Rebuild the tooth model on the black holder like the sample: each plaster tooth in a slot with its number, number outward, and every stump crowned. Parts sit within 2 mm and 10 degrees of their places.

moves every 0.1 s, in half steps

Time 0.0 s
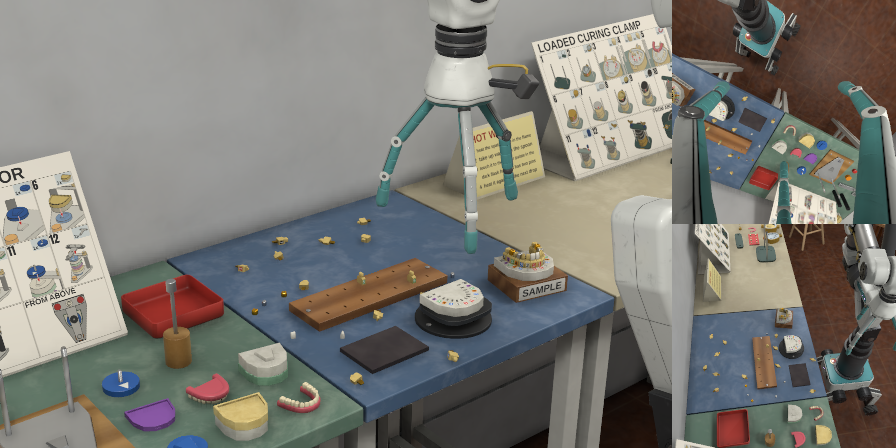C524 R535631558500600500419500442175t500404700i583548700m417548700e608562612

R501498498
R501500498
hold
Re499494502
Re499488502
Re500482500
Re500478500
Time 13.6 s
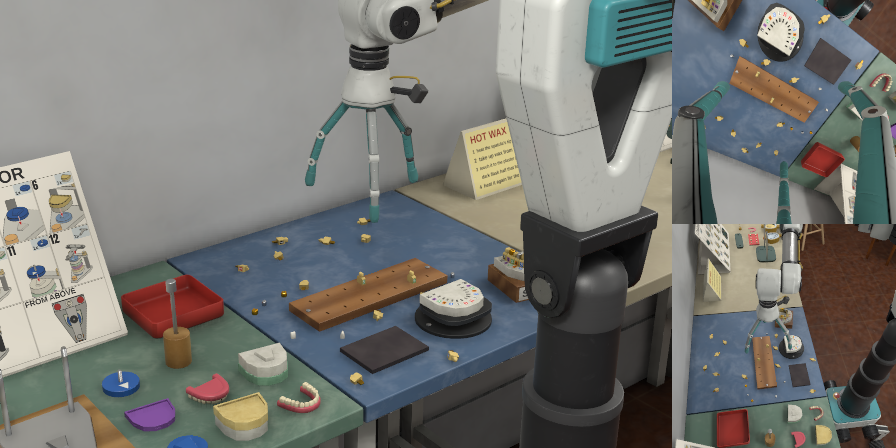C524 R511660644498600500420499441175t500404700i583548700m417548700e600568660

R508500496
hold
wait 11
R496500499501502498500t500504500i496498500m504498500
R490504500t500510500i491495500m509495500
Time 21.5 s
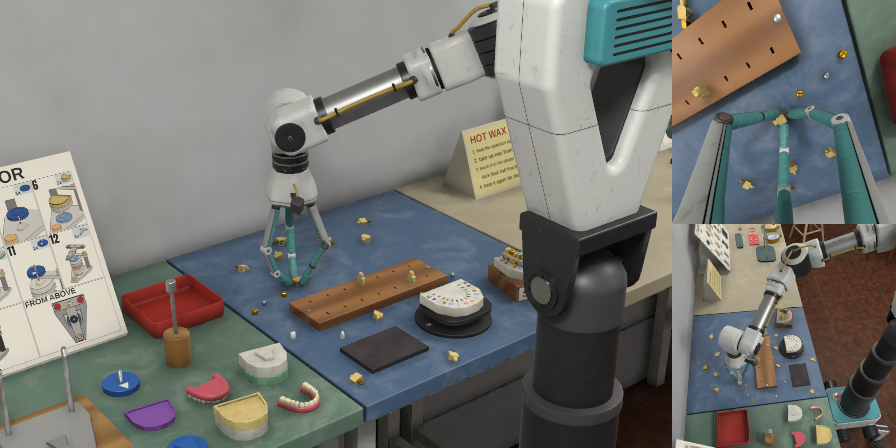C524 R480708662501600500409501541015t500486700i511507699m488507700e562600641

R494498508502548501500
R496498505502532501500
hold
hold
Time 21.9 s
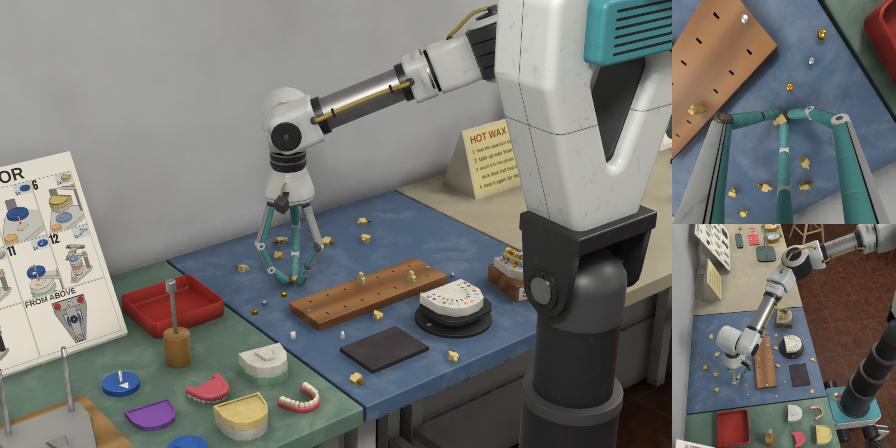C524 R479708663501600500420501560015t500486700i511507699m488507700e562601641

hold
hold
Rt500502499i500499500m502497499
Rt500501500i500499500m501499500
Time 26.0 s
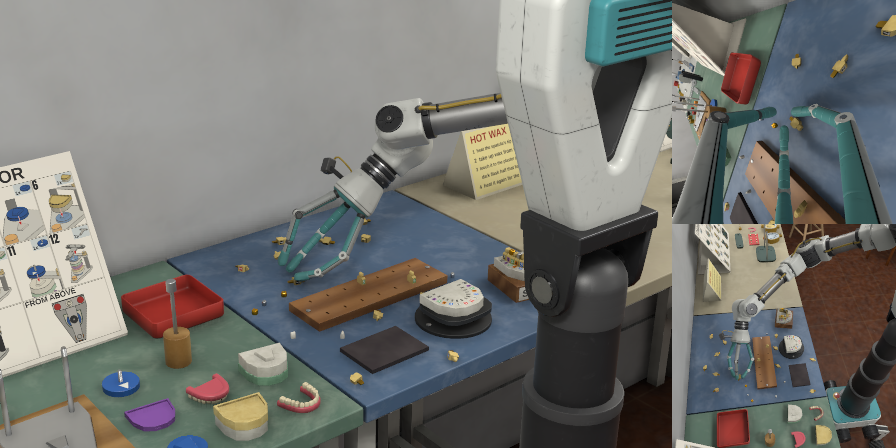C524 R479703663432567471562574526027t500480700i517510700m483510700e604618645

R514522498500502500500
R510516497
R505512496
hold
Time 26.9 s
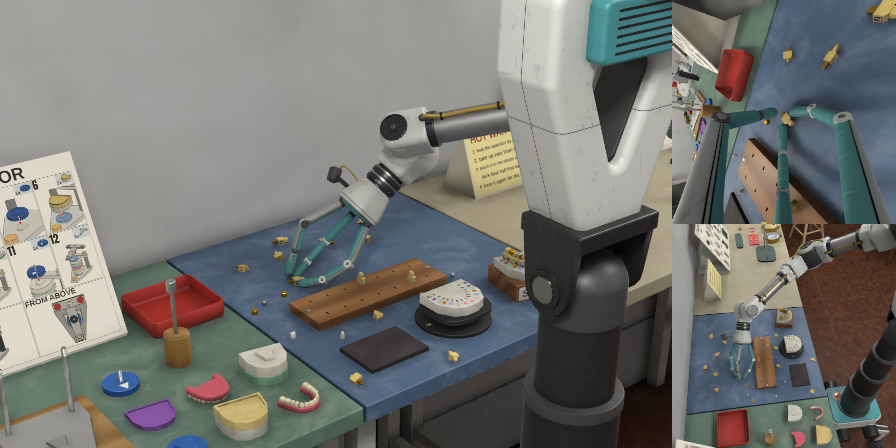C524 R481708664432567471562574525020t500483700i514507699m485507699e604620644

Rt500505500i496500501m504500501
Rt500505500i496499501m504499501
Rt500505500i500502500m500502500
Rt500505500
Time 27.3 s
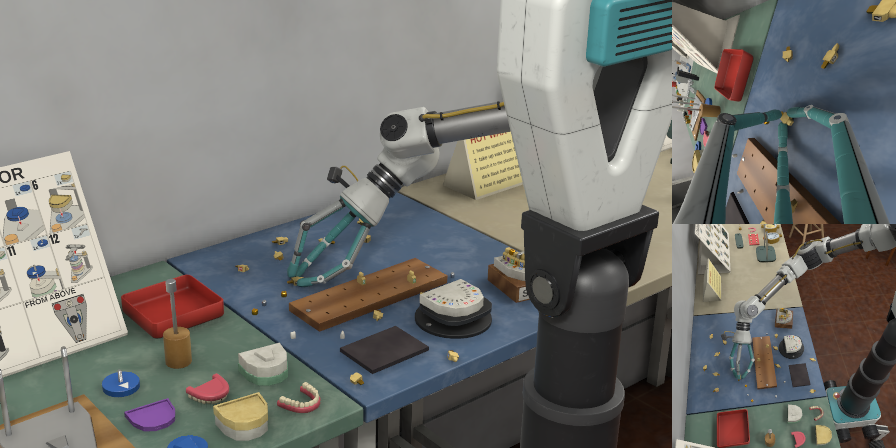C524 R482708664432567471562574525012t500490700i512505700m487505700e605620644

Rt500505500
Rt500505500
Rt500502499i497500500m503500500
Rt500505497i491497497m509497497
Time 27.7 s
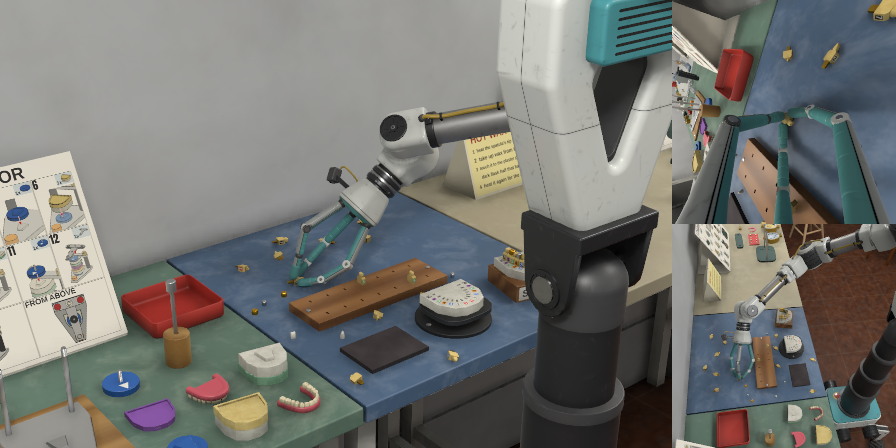C524 R481708663432567471562574525009t500495700i513505699m487506699e604620644

Rt500507496i488495496m512495496
Rt500505498
hold
Ri488496496
hold
Rt500503499i488497496m511497496
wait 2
R500494497
R500492497
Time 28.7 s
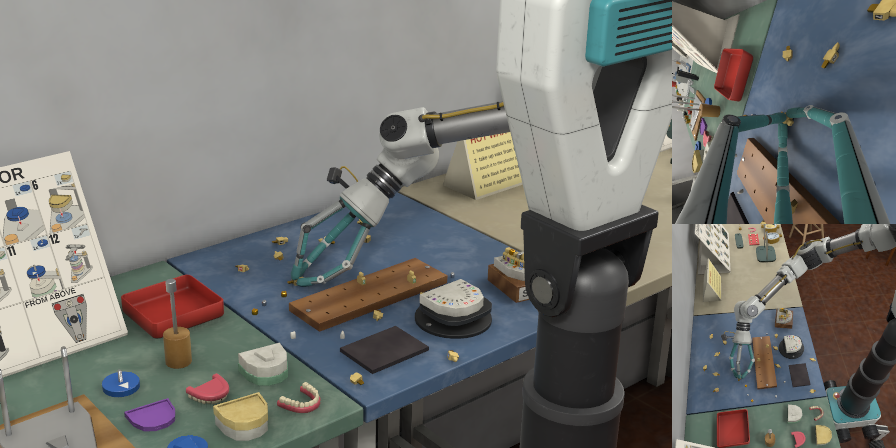C524 R481708663432567471562574525005t500497698i512504699m488504699e605620644

R500486497
R501480498503500500500m512497496
R511470498510498487500
R526462499519498474500t500502500e518444536
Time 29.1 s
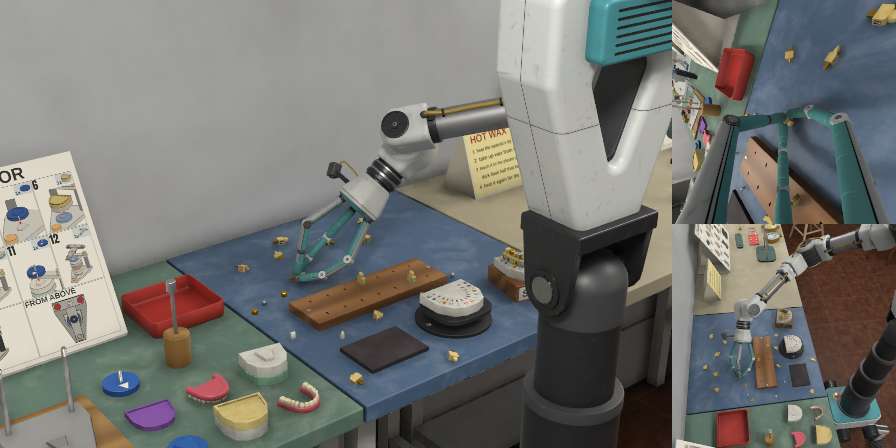C524 R483705664434570473565571528005t500498698i512504699m488505699e606619645

R548456499533494452500e514420548
R571460498546492435500i487497496e500412547
R586464502554488421500
R595470506557488413500
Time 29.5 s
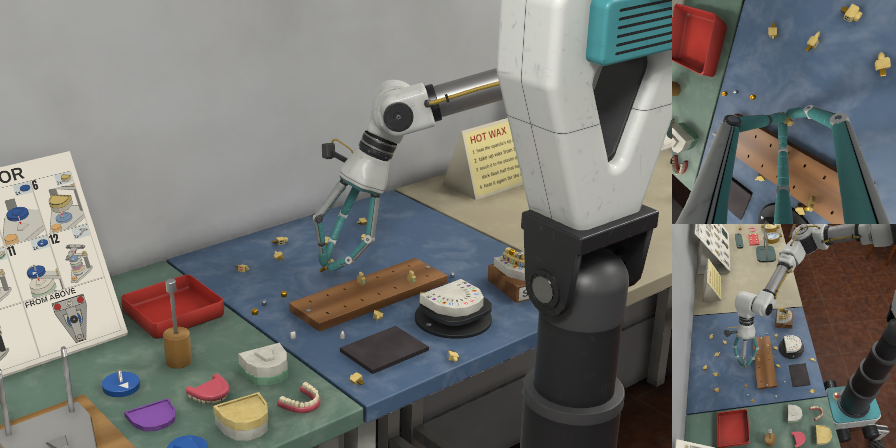C524 R496701665466593490582535545005t500498698i511505699m488505699e607606652

R597476507557488410500m513497496
R598480509557488407500e399456505
R598486506552486407500e382470492
R591492505549486407500e371486476
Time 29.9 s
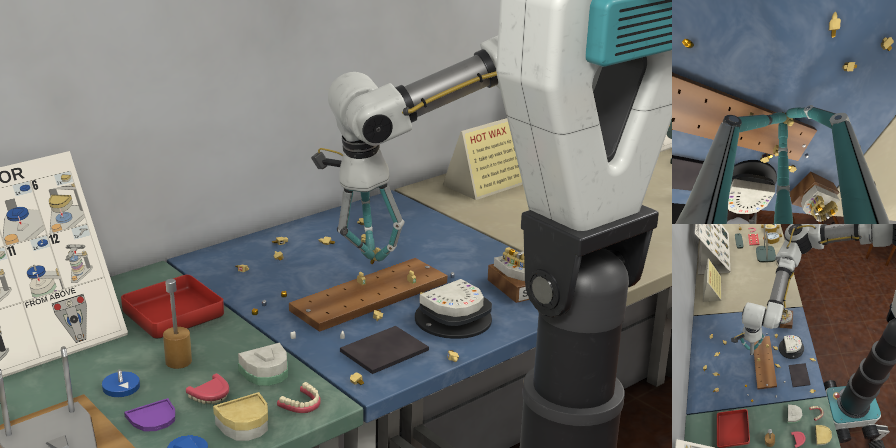C524 R516699668515597518582477553005t500498698i512505699m488505699e593598654

R575504503540488420500e383506466
R554512501531492436500i487497495e403520460
R533512500520496460500e436520469
hold
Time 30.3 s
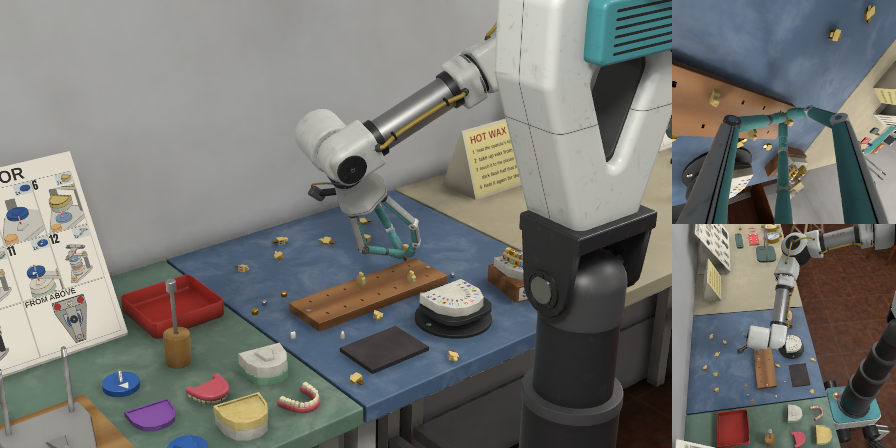C524 R526700670545582534566443550005t500498698i511505699m488505699e577599649

hold
hold
R502498497
hold
Rm514497495
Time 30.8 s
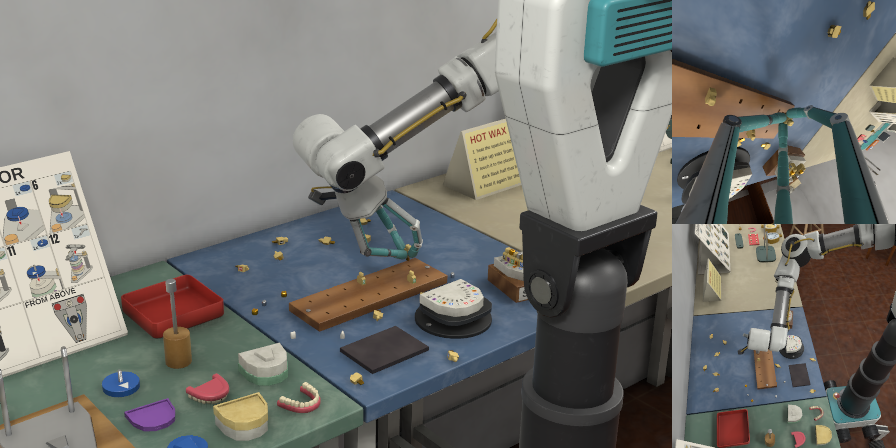C524 R527700670546581535565442549005t500498698i511505699m488505699e576600648

Rt500501499
Ri487498495m513497495
hold
Ri487498496
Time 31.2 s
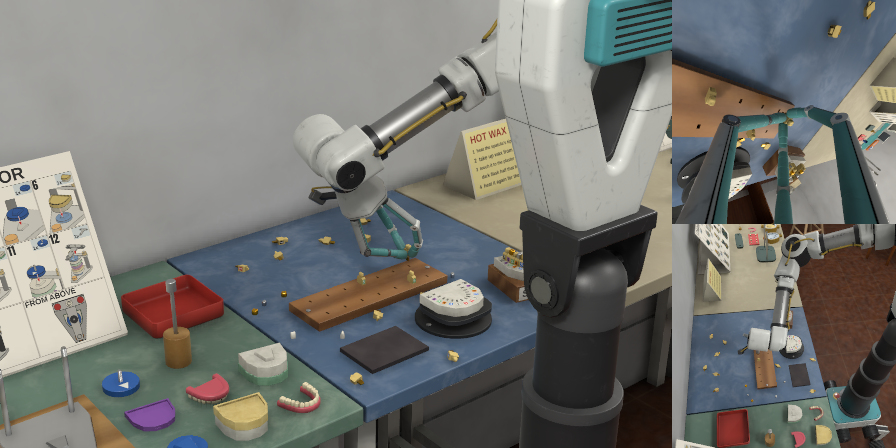C524 R527700670546581535565442549005t500497698i512505698m489505698e576600648

hold
R500500497
R501502498498502503500
R501506498499502504500
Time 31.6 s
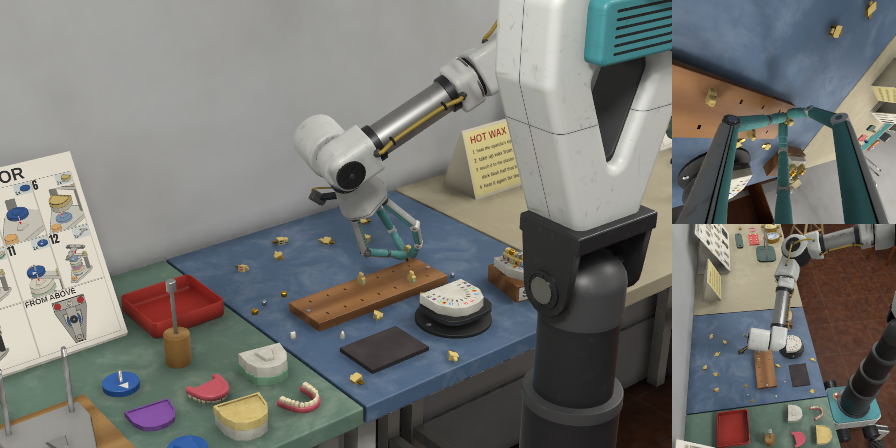C524 R527701670546582535566443549006t500497698i512505698m489505698e576600648

R501508498i486497495
R500510497500500503500
R500508497t500501500
R500506497
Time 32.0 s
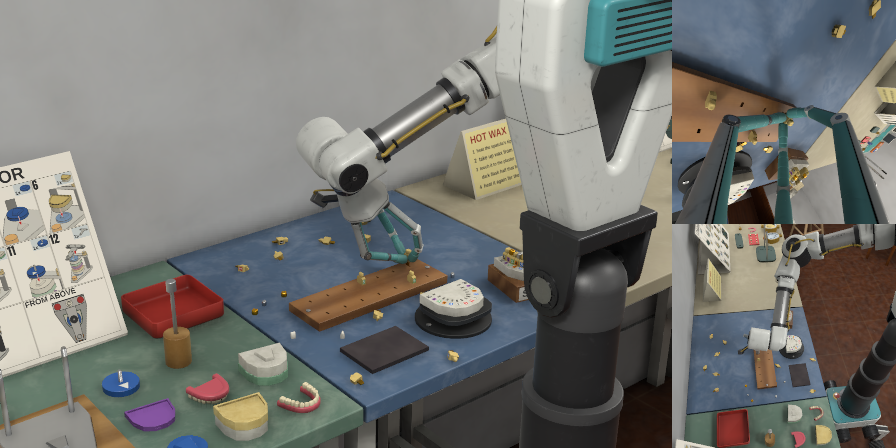C524 R527703670545583534567444549006t500497698i512505698m489505698e577601648

hold
R500502497
hold
hold
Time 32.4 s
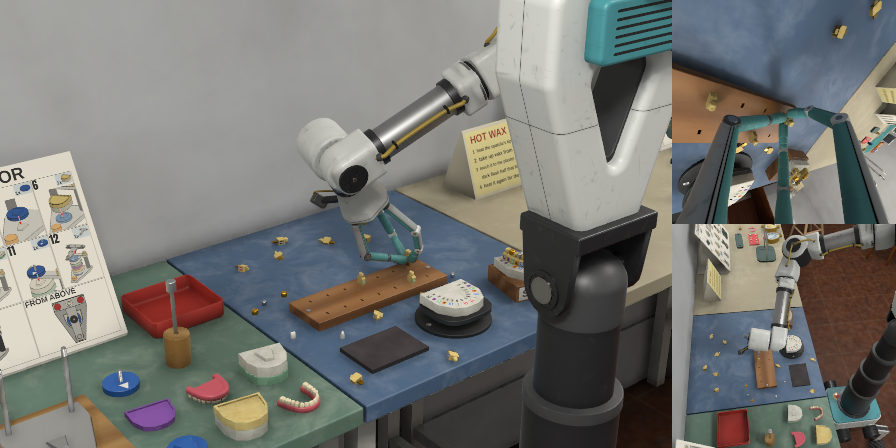C524 R527703670545583535567444549005t500498698i511505698m488505698e577601648

hold
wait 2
R501498498
R501494498
R503494500
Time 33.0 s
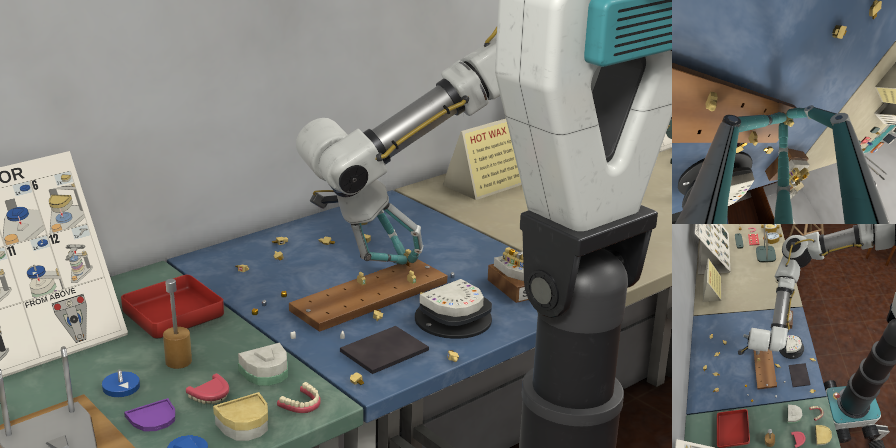C524 R527703670545583534567444549006t500498698i511505698m488505698e577601648

hold
hold
R501498498
R500500497
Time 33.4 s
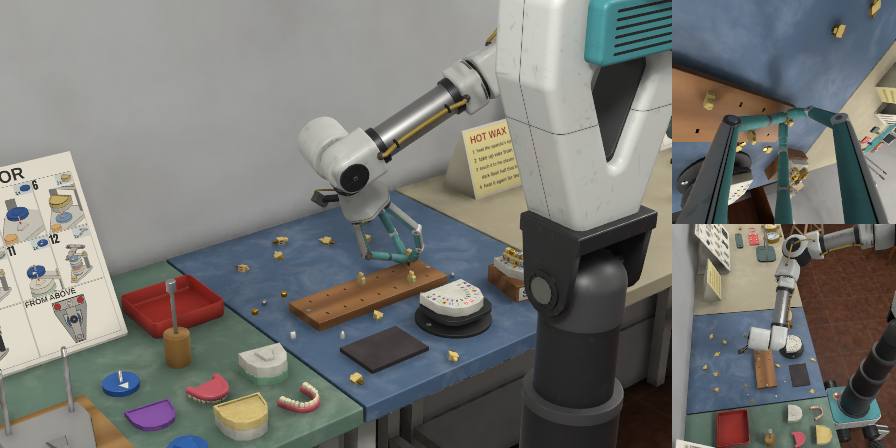C524 R528703670545583534567444549006t500497698i511505698m488505698e577601648

R500502497
R500502497
hold
hold
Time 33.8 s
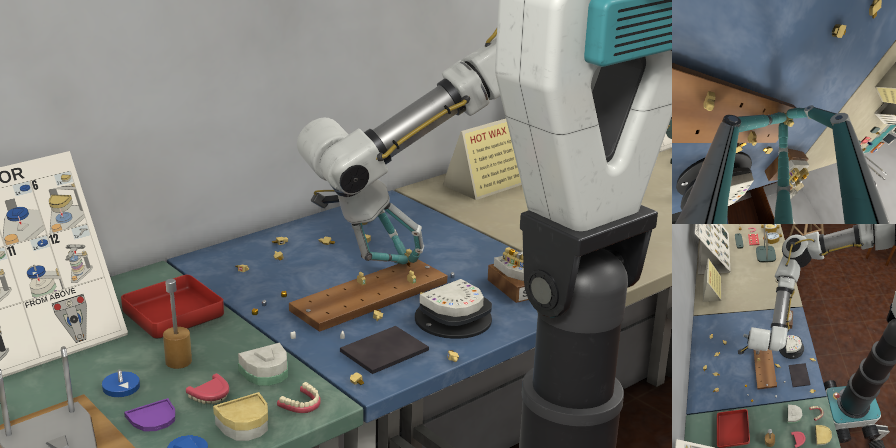C524 R527703670545583534567444549006t500498698i511505698m488505698e577601648

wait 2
R501496498
R500494497
hold
R496496495
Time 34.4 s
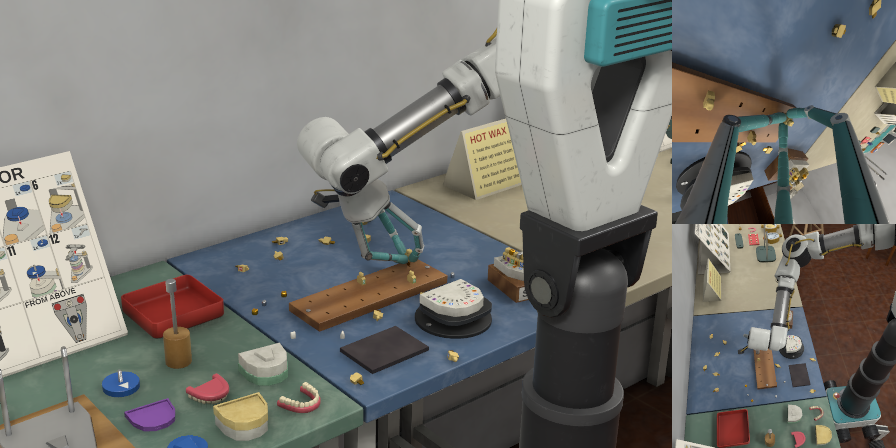C524 R527703670545583534567444549006t500497698i511505698m488505698e577601648

hold
R496500495
hold
R500502497
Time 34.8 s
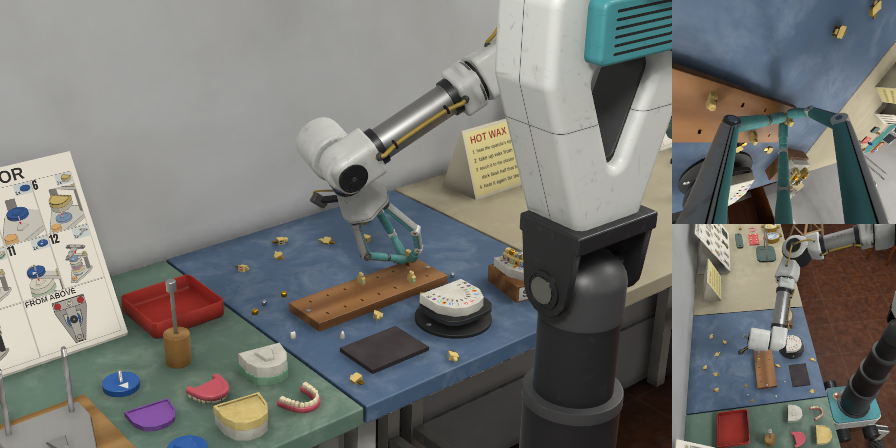C524 R527703670545583534567444549006t500498698i511505698m488505698e577601648

hold
hold
hold
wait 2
R501498498
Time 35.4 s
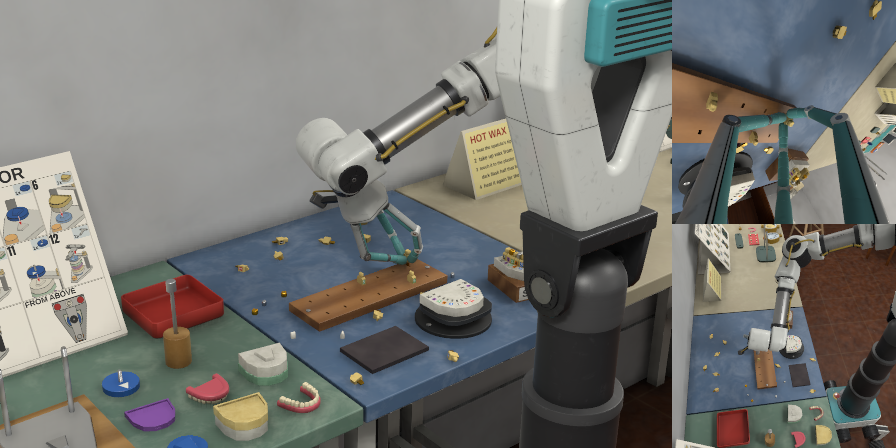C524 R527703669545583534567444549006t500498698i511505698m488505698e577601648

R501494498
R502494497
R502496497
R502498497
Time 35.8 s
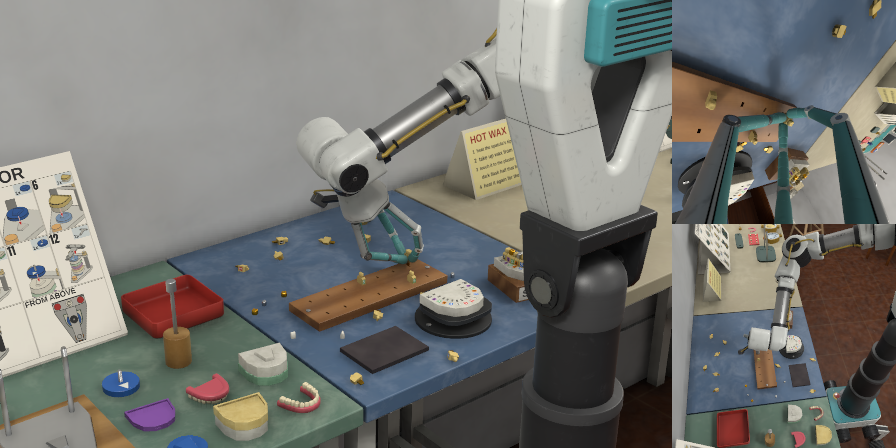C524 R527702669545583534567444549006t500497698i511505698m488505698e577601648

R502500497
hold
R500502497
hold
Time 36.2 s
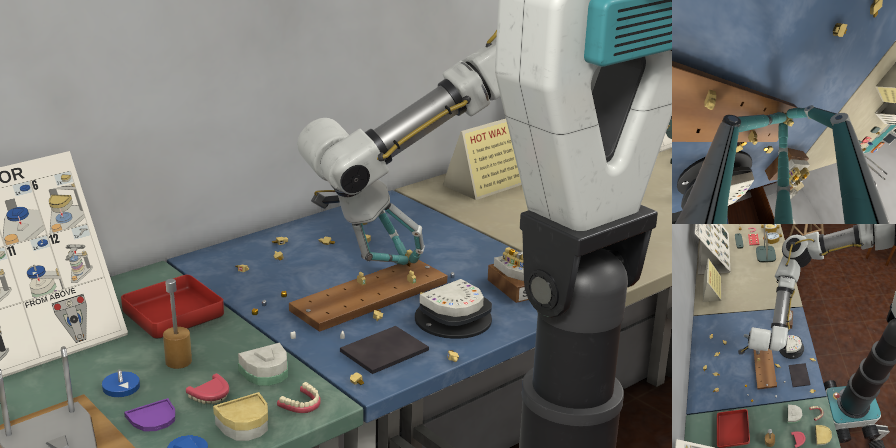C524 R528703669545583534567444549006t500497698i511505698m488505698e577601648

hold
hold
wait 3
R500500497
R501502498
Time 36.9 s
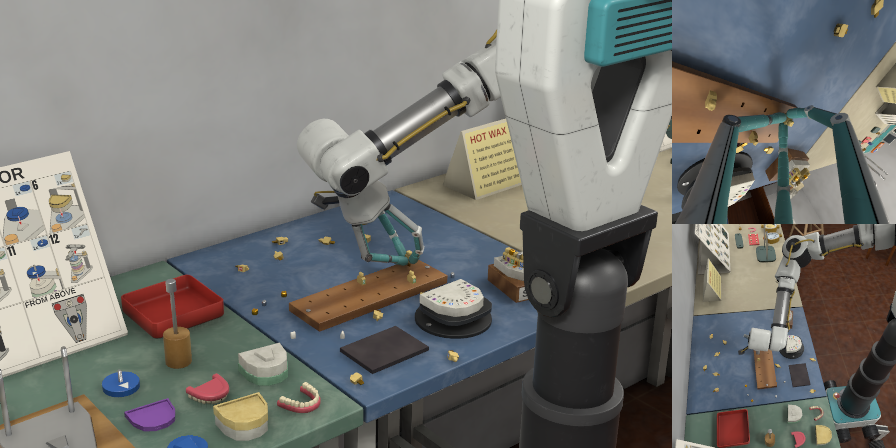C524 R527703669545583534567444549006t500498698i511505698m488505698e577602648

hold
R500502497
R500502497
hold
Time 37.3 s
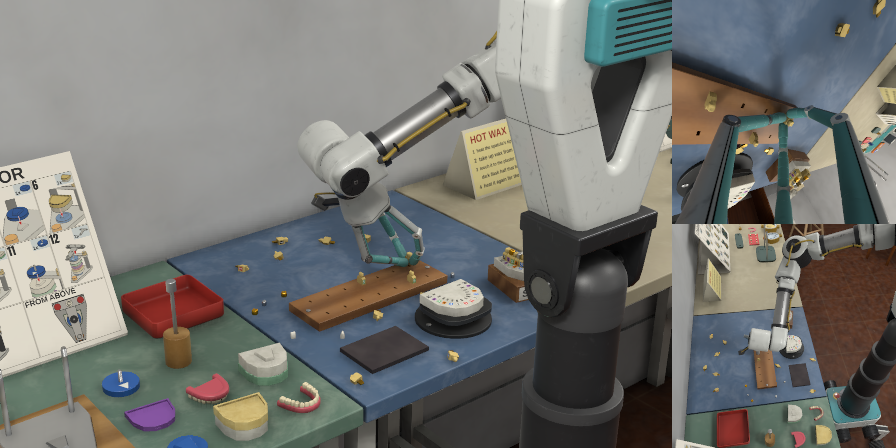C524 R528704669545583534567444549006t500497698i511505698m488505698e577602648

hold
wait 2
Ri493499498m507498498
Rt500499500i500500501m500500501
Ri501500500m499501500
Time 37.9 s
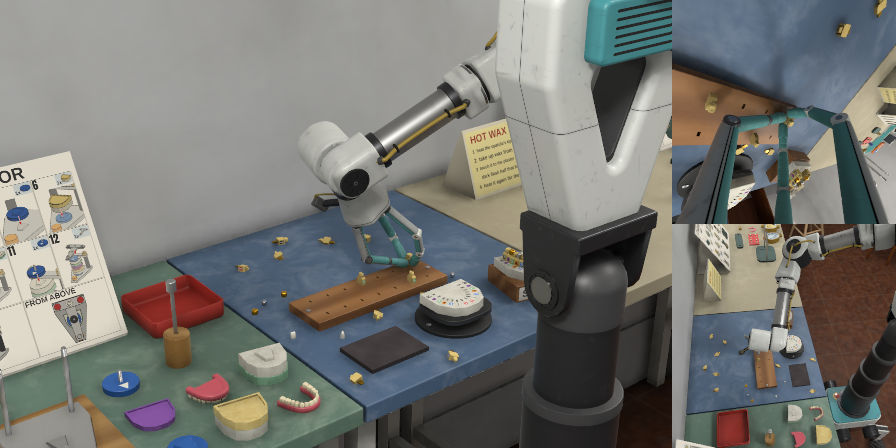C524 R528704669545583534567444549007t500497698i512505699m487506699e577602648

Rt500498500i501501499m499501499
Rt500497500i501501499m499501499
R500498497t500497500i502502500m498501500
Rt500488501i506505501m494504501
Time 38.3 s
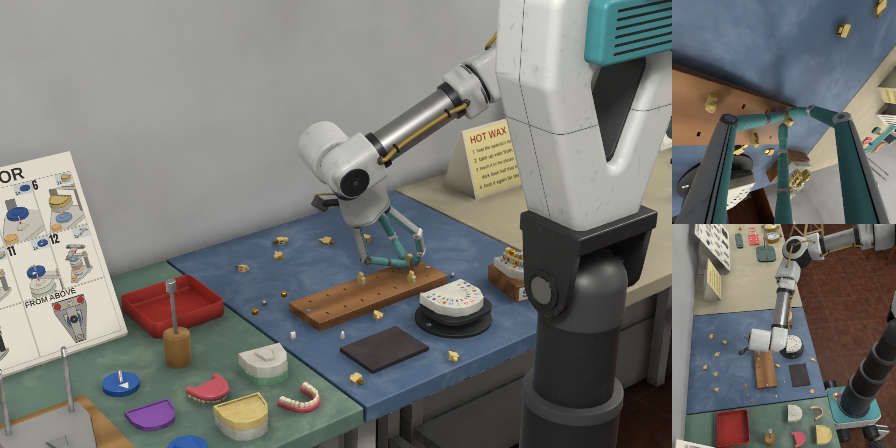C524 R528704669545583534567444549012t500494698i514506698m486507698e577602648

Rt500488501m495504501
Rt500487502i503502501m498503501
Rt500487502i499500500m501500500
R500502497499500502500t500486503
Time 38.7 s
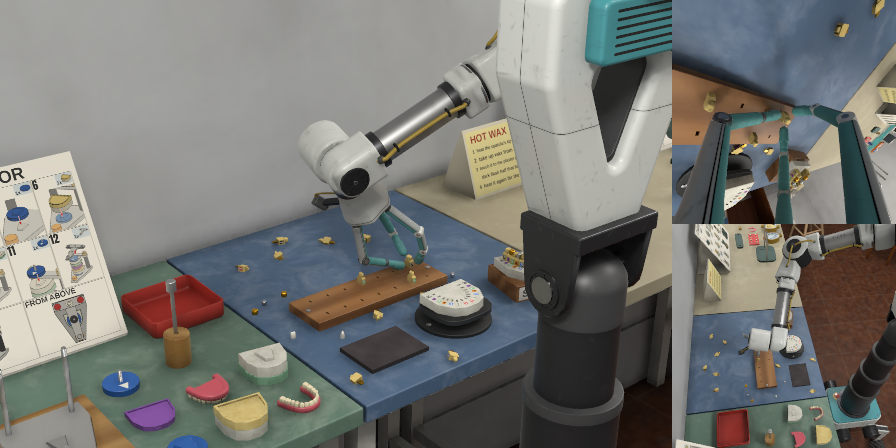C524 R528704670545582535567443549024t500488697i519510699m482510699e577602648

R500500497495500504500t500486504
R501498498491500508500t500485504m501500500
R503496500486500515500t500484504e540484520
R504496501483500522500t500484504
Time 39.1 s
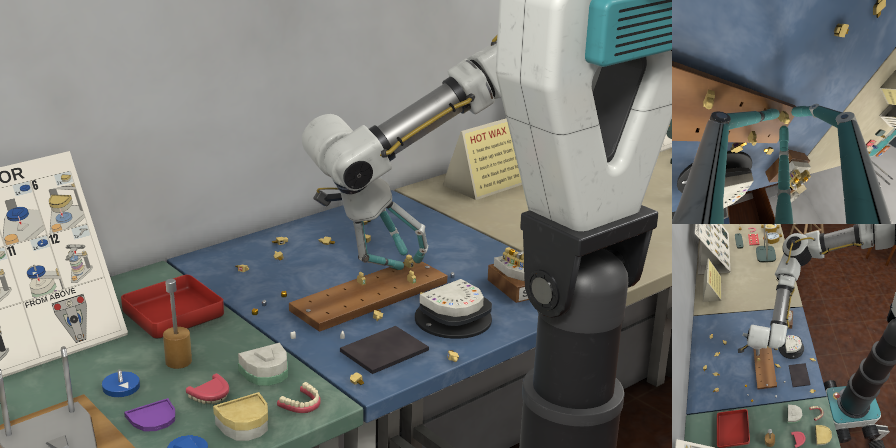C524 R528703670542585532569448551024t500484698i518510699m483510699e580601649

R507496500477500528500t500484504
R509496502474500531500t500485504
R509498502473500532500t500486503
R508498503473500532500t500487503
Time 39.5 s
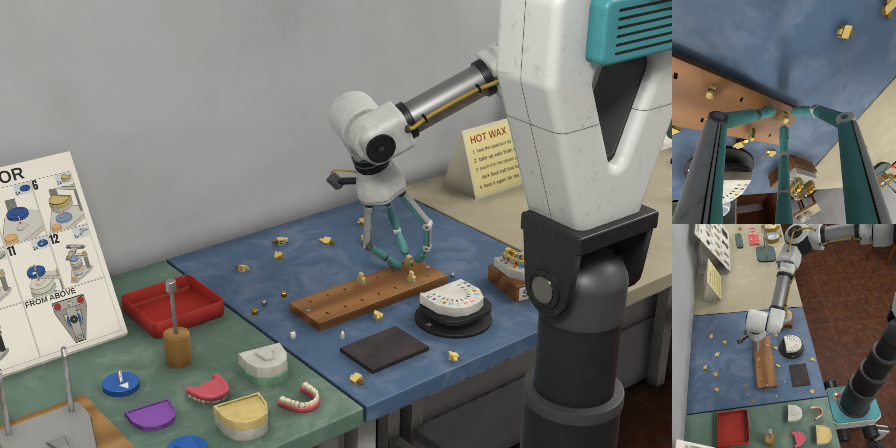C524 R528703670527594520576466556029t500478700i518510699m483510699e593598654

R508500503473500532500
R509502504473500532500t500492502e586488512
R508504503473500532500t500496501
R508504503478500529500t500499500
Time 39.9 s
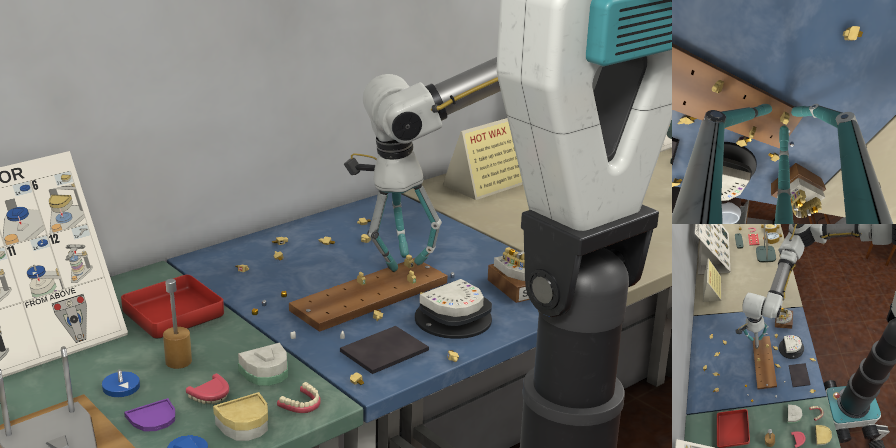C524 R528703670509599506580489559033t500471702i518510699m483510699e607596656

Rt500501500
Rt500504499
R500496497498500503500t500505499
Rt500507498
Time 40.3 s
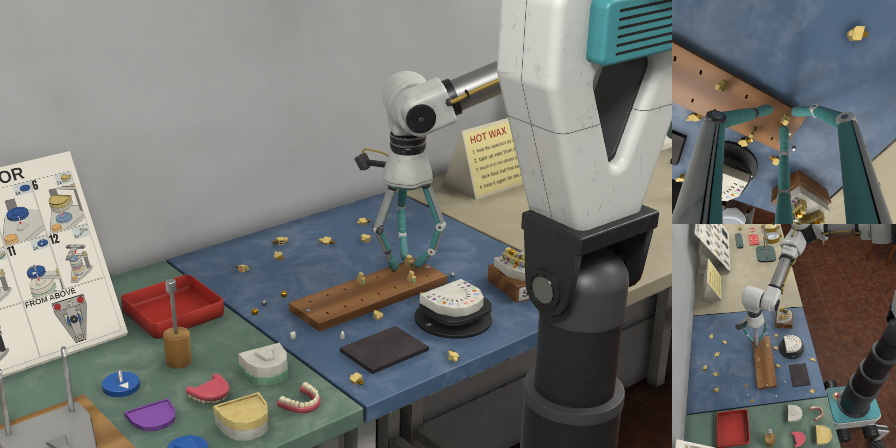C524 R528704670501600500580499560031t500474701i518510699m483510699e612596656

hold
Rt500503499
hold
Rt500501500
hold
R500498497
hold
Rt500502500i498499500m502499500
R500500497t500503499i497498499m504498499
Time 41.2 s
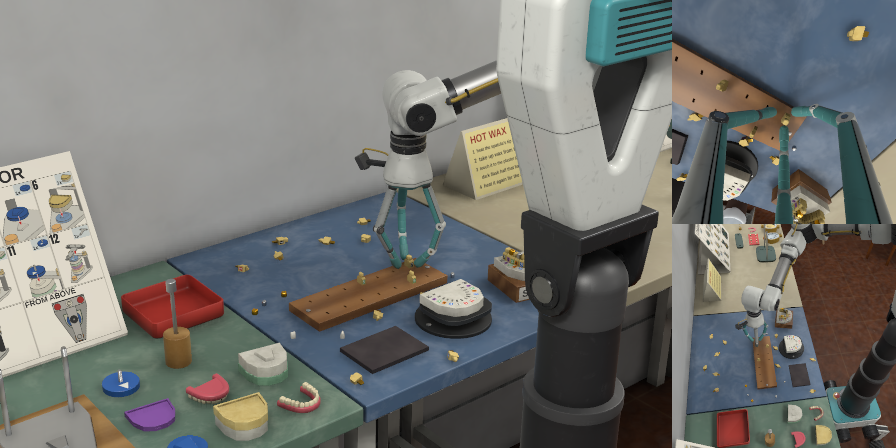C524 R528704670500600500580500560026t500481699i517510699m483510699e612596656

Rt500506498i492496498m508495498
R500500497t500504501i497499501m502498501
Rt500502501i503502501m498501501
Rt500502501i503502501
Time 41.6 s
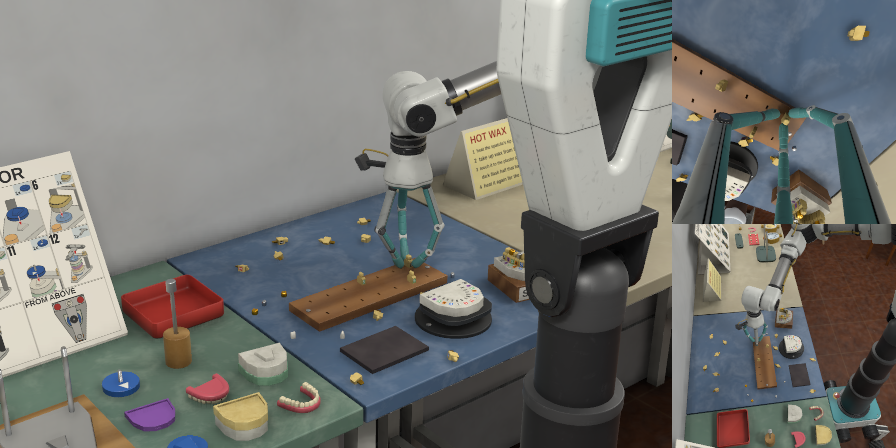C524 R528704670500600500580500560018t500486699i514508699m486507700e612596656

Rt500505500
hold
Rt500505500
Rt500505500
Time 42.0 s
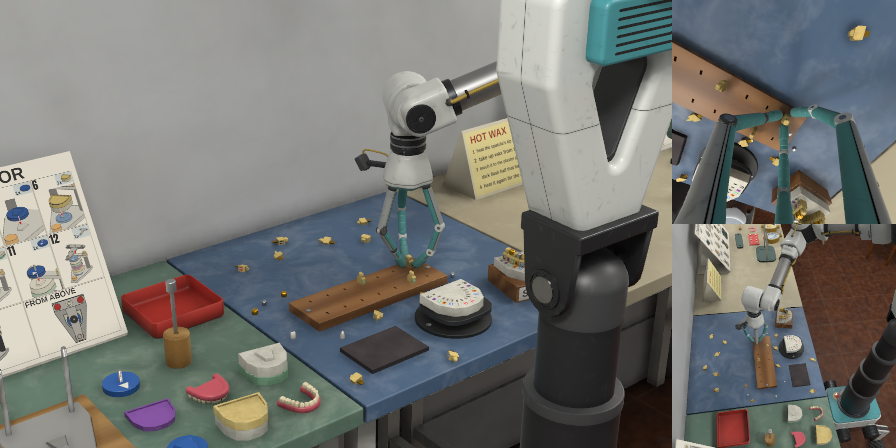C524 R528704670500600500580500560016t500492699i516509699m485508699e612597656

Rt500505500
Rt500501499i498498499m502499499
Rt500505498i492495498m508495498
Rt500507497i488493496m511494496
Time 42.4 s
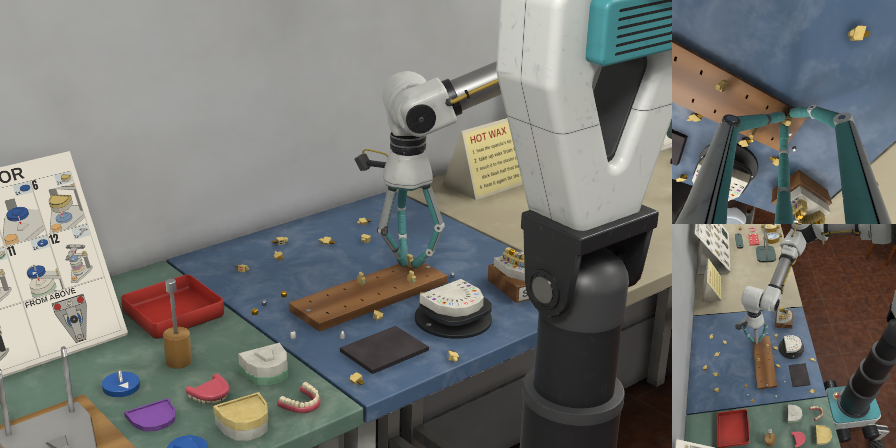C524 R528704670500600500580500560009t500496699i513507699m487507699e612597656

Rt500505498i492496498m508496498
Rt500503499i495498499m506498499
Rm506498498
hold
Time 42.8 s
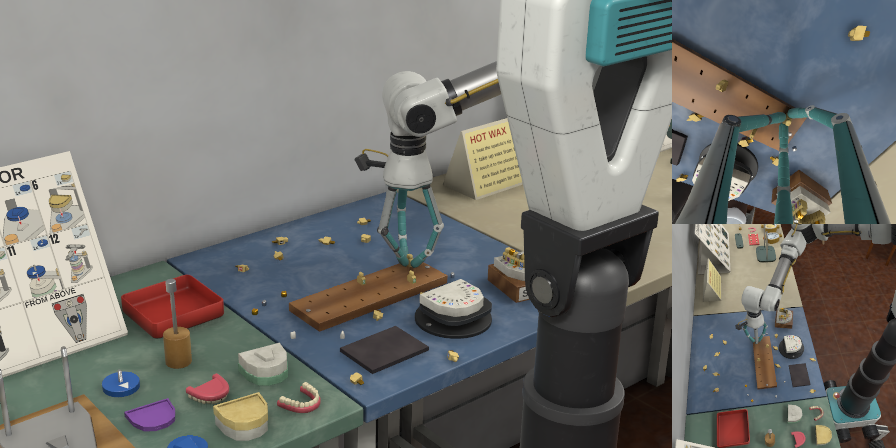C524 R528704670500600500580500560008t500497698i512506699m488506699e612597656

Ri495498498m506497498
hold
hold
R500494497t500504499i494497498m507497498
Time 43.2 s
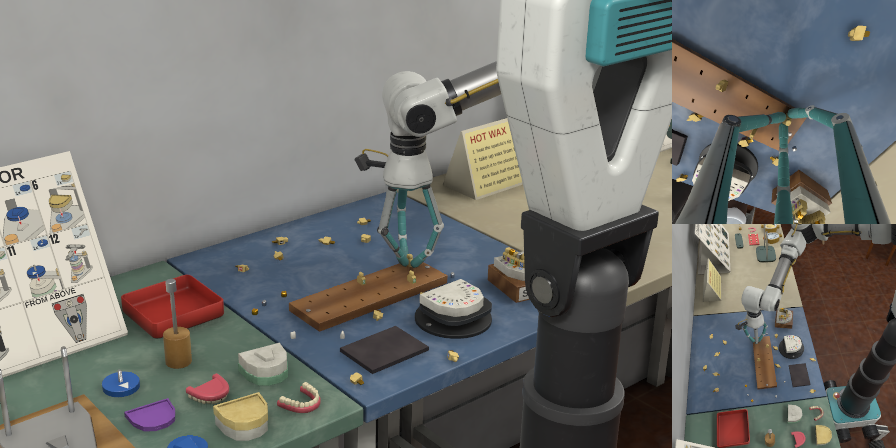C524 R528704670500600500580500560008t500497698i512506699m488506699e612597656

R500490497
R500480497
R501472496500498500500t500504498m508497497
R507466488500486500500i493497497
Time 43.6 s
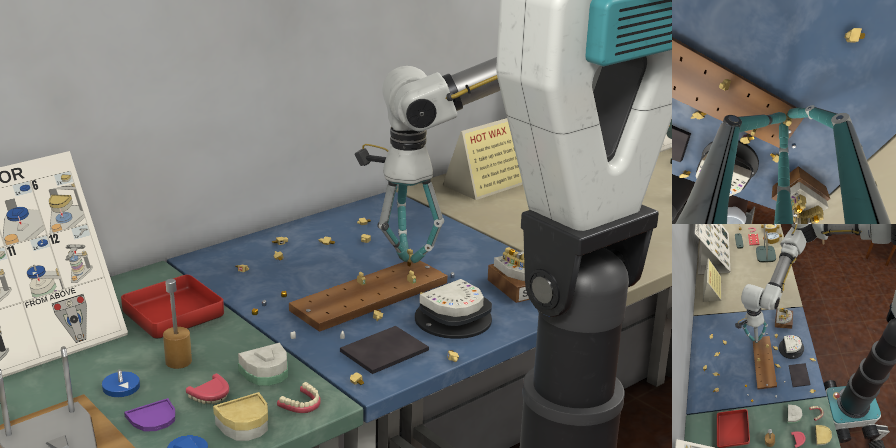C524 R528701670500600500580500560007t500498698i512506699m488507699e613596656

R515462474502468501500m508496497
R527460453503442500500i492497497
R539460434503420500500e551468505
R547462420503404500500t500504499m509496497e555468503
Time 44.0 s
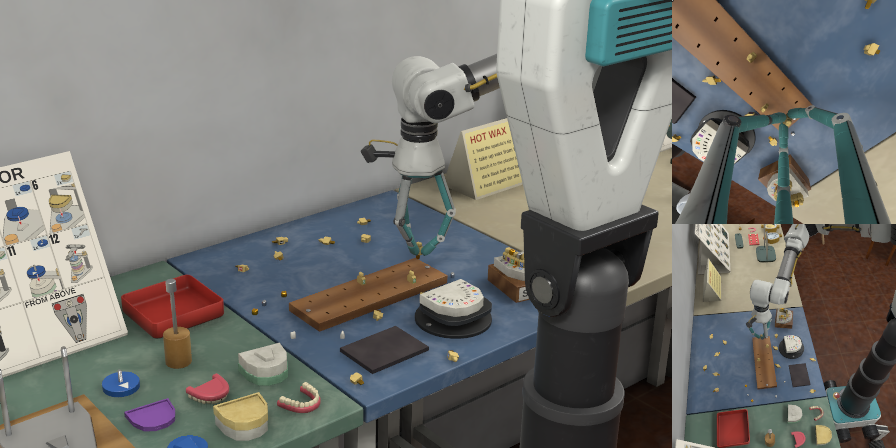C524 R533695663500600502555499583007t500497698i512506698m488506699e618592657

R552466414503398500500e556468502
R553470409503394500500e556472499
R555472409504394498500t500505498e552476497
R554476411504394498500e548478496
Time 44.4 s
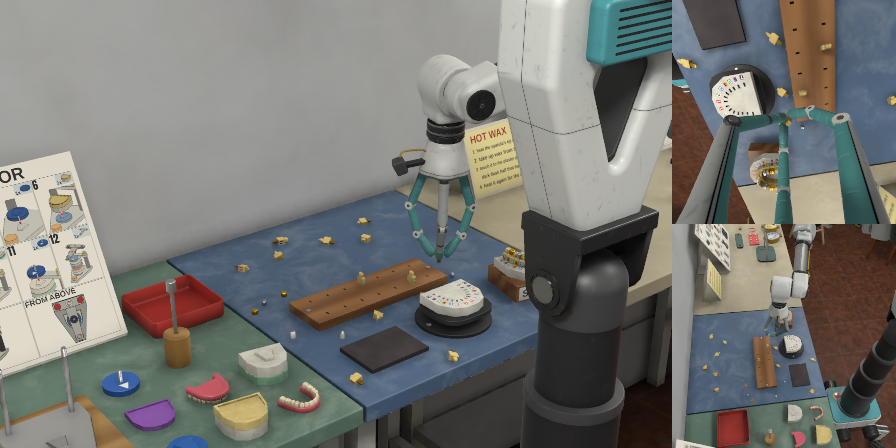C524 R541690649498600504498496600007t500498698i512506698m488506699e627587657

R551482415504400498500e541480495
R541496428502414497500
R529506447502434497500
R517508468501458498500
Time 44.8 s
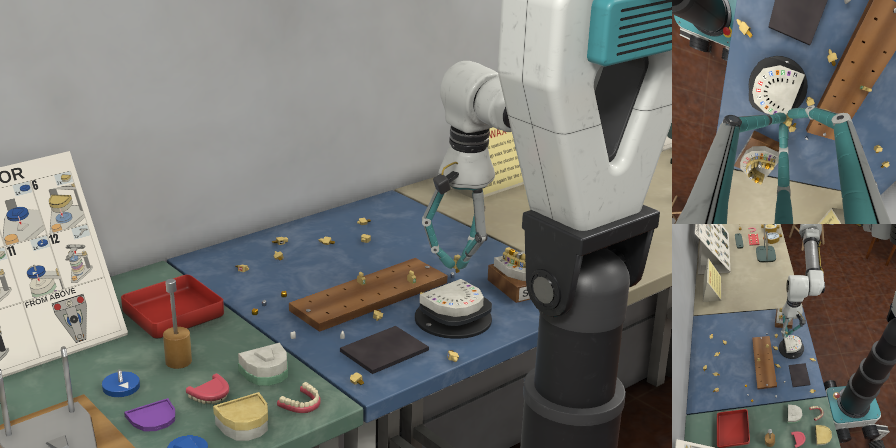C524 R548690638498600505453494588006t500498698i512506698m488506699e632585656

hold
hold
hold
hold
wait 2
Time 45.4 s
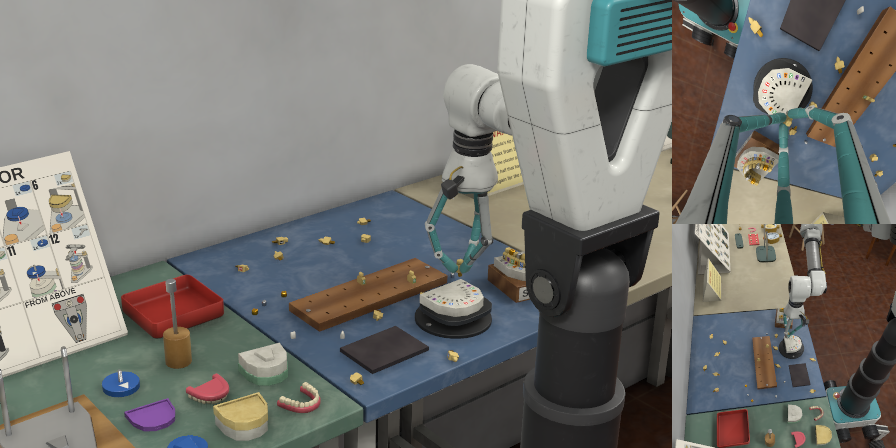C524 R548690637497600505448494585006t500498698i512506698m488506699e633585656

R500508497505502504500
R501518496508502506500i491497498m510496497
R502520494
R501516496
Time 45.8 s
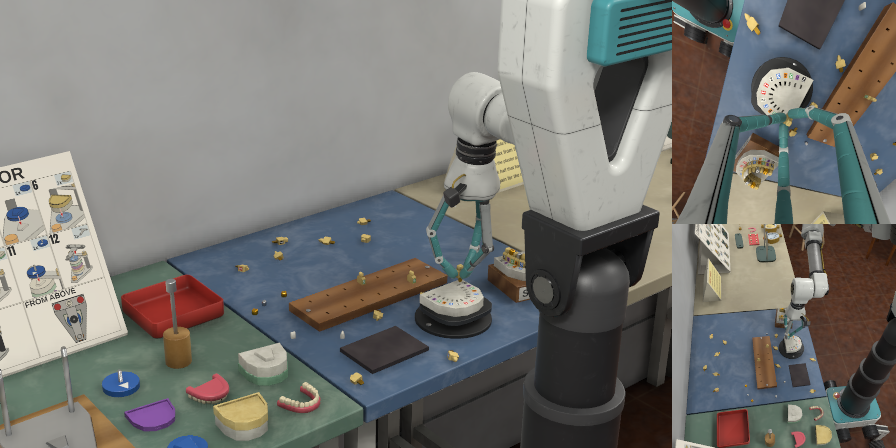C524 R549693637495600508449491586006t500498698i512507699m488506699e633587655

R498510499
R497506500502500501500
R497504500
R498504499
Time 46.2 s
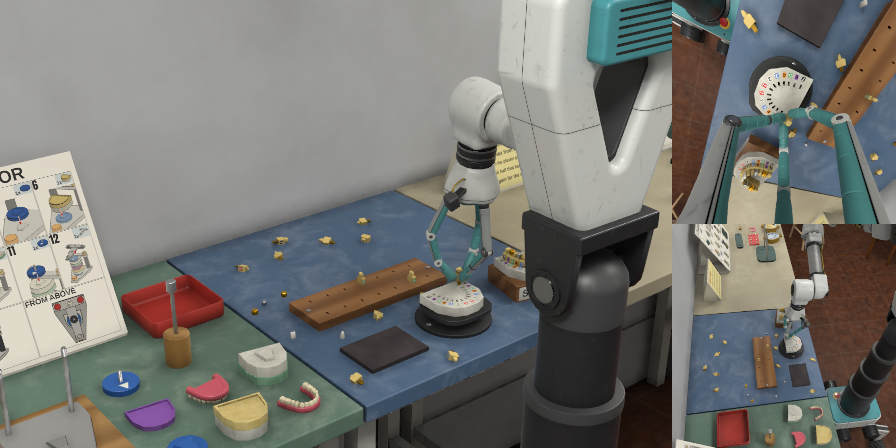C524 R548695637495599509449490585006t500498698i512507699m488506699e633589655

hold
R498502499
hold
Rt500504499i491496497m511497497
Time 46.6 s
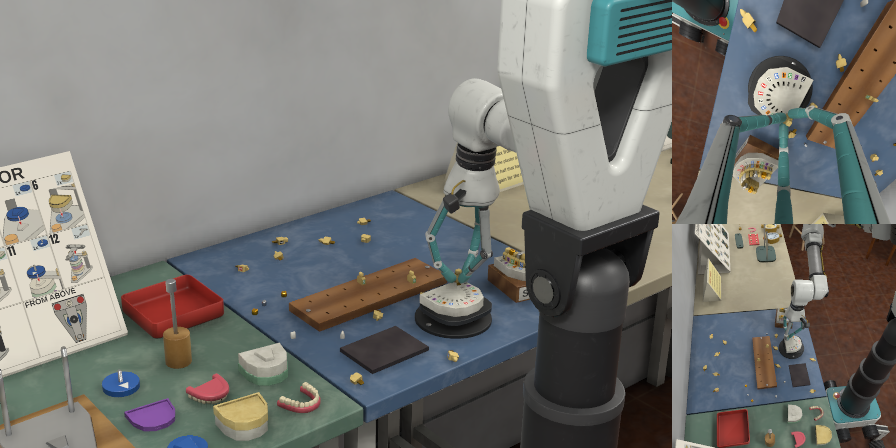C524 R548695637494599509449490585006t500498698i512507699m488506699e633589655

hold
hold
R500498497
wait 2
R500500497
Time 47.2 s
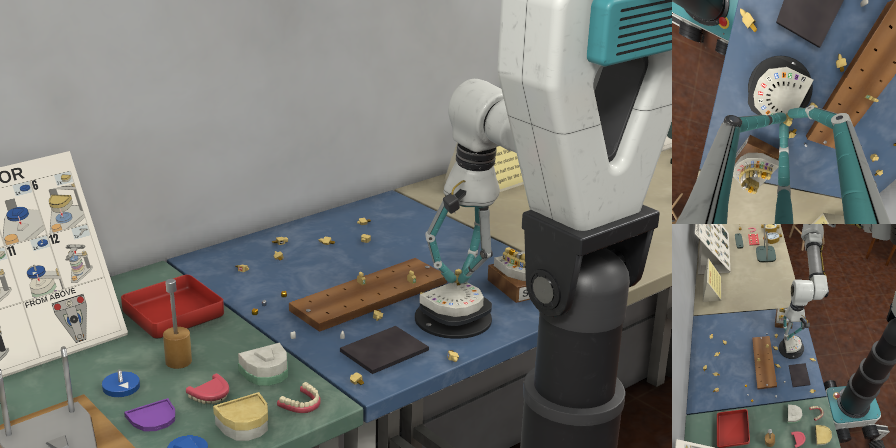C524 R548695637494599509449490585006t500498698i512506699m489507699e633589655

R500502497
R500504497
R500504497
R500504497
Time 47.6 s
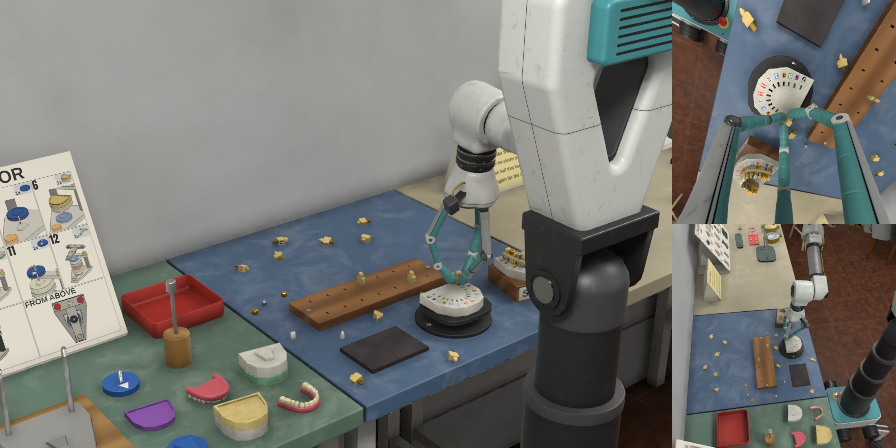C524 R548696637494599509449490585006t500498698i512506699m489507699e633589654

R500504497
R500504497
hold
Rt500503499i490498497m510496496
